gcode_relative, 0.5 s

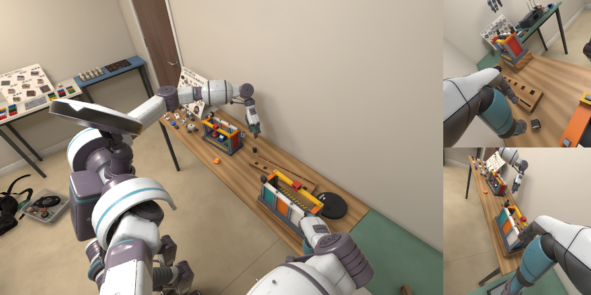R 430 -568 344, 0 0 -100, 71 70 0, 119, tips 21 -14 152, 30 130 154, 6 130 154. L 836 96 160, 3 -3 -100, 32 95 -2, 26, tips 22 -26 153, 22 -90 154, 8 -54 92. Camera 105 -689 1065, 39 62 -68, 78 -61 -11

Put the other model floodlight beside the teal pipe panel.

T1 G91 G1 X0.1 Y0.1 Z0.0
T2 G91 G1 X4.8 Y-6.2 Z-84.9 A-0.4 B1.0 C-3.7 S25.1
